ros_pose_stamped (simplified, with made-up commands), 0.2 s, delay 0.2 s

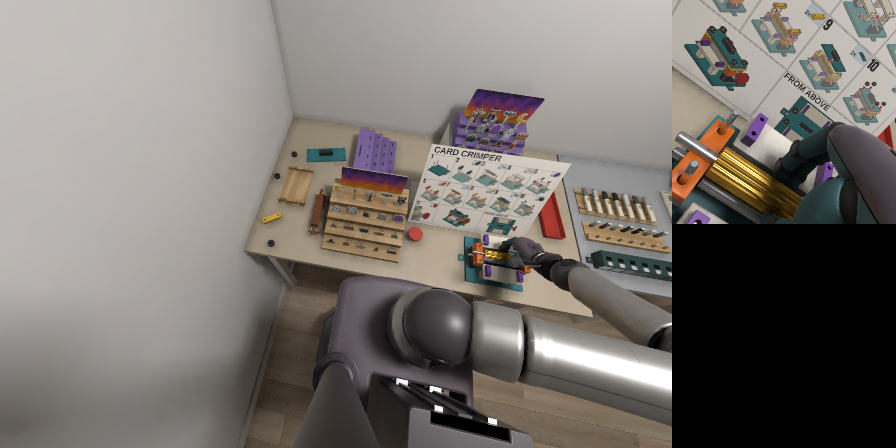R 366 -337 77, 0 3 -100, 100 3 0, 21, tips 16 27 124, 24 63 125, 7 63 125, -10 43 56, -22 42 51. Base. Camera 1 162 880, 42 8 -90, 19 -98 0
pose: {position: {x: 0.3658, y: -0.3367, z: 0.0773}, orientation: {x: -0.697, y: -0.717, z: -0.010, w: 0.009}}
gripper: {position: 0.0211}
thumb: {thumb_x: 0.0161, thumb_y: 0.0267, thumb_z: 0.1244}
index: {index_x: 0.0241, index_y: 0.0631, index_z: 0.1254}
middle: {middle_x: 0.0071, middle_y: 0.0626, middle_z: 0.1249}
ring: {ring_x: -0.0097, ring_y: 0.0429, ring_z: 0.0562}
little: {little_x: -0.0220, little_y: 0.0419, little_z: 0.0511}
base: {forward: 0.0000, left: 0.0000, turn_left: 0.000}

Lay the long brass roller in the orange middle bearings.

pose: {position: {x: 0.3656, y: -0.3371, z: 0.0755}, orientation: {x: -0.697, y: -0.716, z: -0.010, w: 0.010}}
gripper: {position: 0.0282}
thumb: {thumb_x: 0.0160, thumb_y: 0.0220, thumb_z: 0.1244}
index: {index_x: 0.0240, index_y: 0.0676, index_z: 0.1253}
middle: {middle_x: 0.0069, middle_y: 0.0670, middle_z: 0.1252}
ring: {ring_x: -0.0099, ring_y: 0.0423, ring_z: 0.0560}
little: {little_x: -0.0217, little_y: 0.0419, little_z: 0.0510}
